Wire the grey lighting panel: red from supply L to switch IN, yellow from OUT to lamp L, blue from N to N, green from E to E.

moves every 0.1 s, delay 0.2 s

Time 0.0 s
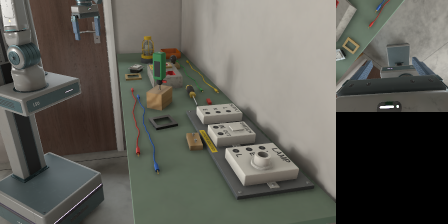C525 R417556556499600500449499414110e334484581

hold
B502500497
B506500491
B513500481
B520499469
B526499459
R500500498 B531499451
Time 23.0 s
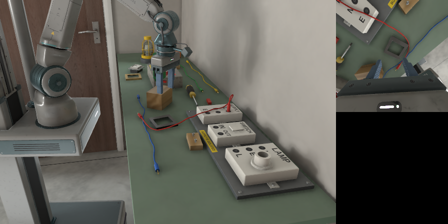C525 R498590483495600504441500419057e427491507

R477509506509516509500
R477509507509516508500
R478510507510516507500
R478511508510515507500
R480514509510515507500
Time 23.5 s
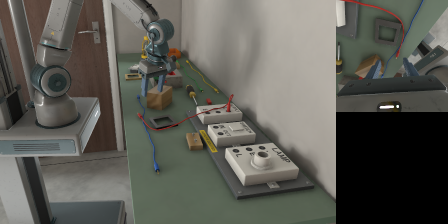C525 R486595487484596522420500440060e428491506

R481516510510514506500
R484517509507510503500
R487516507503505501500
R493510505
R498504502
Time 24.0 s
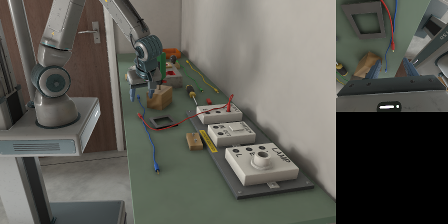C525 R476602492483589542408500462060e431492504

hold
hold
R500504500504500502460
R500509500508500504460
R501515500512500506461
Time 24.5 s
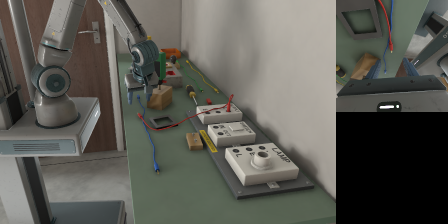C525 R474605493483589543407500463060e431492504

R501517500514500506500
R501519499514500506500e546528497
R500519499513500505500
R500519500508500504500
R499516500504500502500
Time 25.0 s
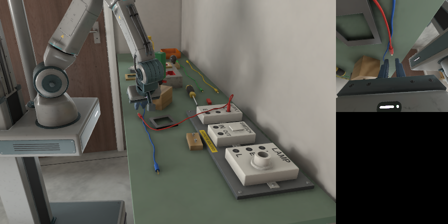C525 R474612493476576560407500463017e450502504

R497510499
R494504498
R492500496
R492500496
R495500497
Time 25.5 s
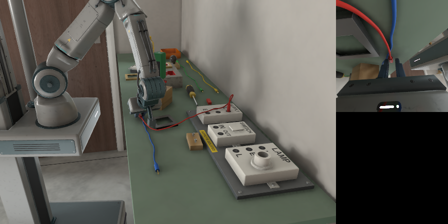C525 R473619493473570566407500463017e460509501

R498501499
R499502500
R500503500
hold
hold
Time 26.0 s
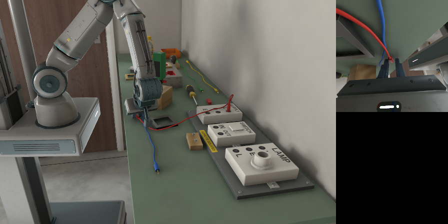C525 R471619492473570566407500463017e459509501

hold
R500500500500500500483
hold
hold
hold
R501494500
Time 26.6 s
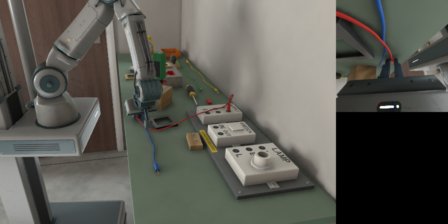C525 R471619492473570566407500463011e460509501

R502483499
R503468498498497498500
R504456497495494497500e461472505
R505451497491491495500
R505452497489488494500
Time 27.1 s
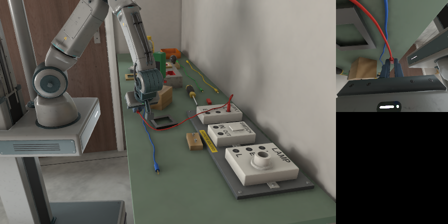C525 R472610491473572564408500460011e454504501

R504454496488487493500
R504454496488487493500
R504454497489487492500
R505454497489487491500
R505455496489487491500
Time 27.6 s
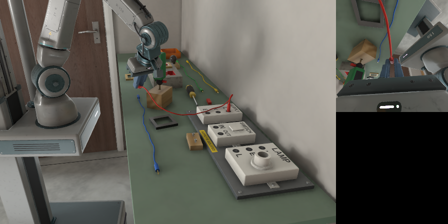C525 R474588490470585544417500444011e427490500

R505455496490487490500
R508456494491487490500
R512457491491487489500
R519462488491487489500
R525468484492487488500
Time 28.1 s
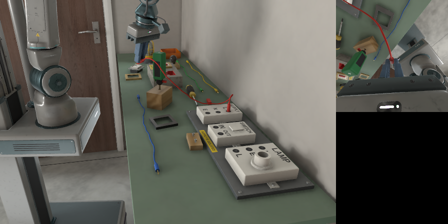C525 R478562486480596518435500424011e406485488

R531477479492487488500
R536486476492487488500
R539495475493487487500
R540502474494487486500
R539506473495487486500
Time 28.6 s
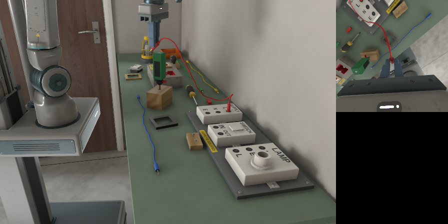C525 R491549477496600502452500412011e406485488

R540508473495487486500
R540510474496487485500e519504512
R539511475497487485500
R538515477497487485500
R538520477498487485500
